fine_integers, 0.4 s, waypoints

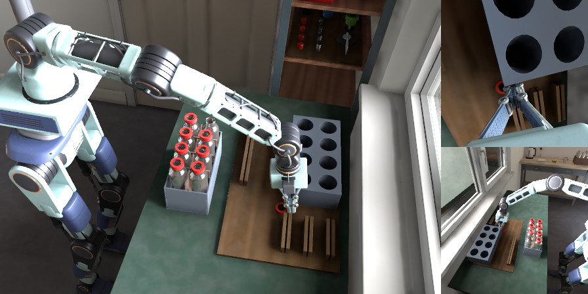R 728 -58 35, 17 2 -99, 98 11 17, 0. Base. Camera 669 -811 1101, -13 65 -75, 98 21 1
72801,-5792,3548,20127,22528,1962,0,0,0,0

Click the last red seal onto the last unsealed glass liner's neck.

71839,-5807,5320,20508,22938,1115,0,2,-8,-5
